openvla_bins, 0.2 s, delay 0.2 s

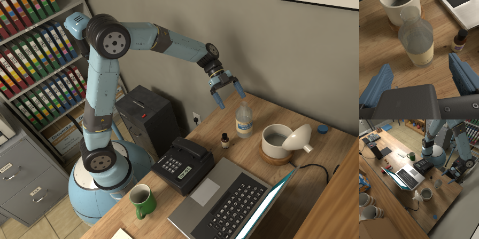R 223 -80 1074, 48 87 -8, -87 46 -19, 94. Camera 893, -20 -67 -71

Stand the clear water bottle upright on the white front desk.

124 119 128 134 125 129 255
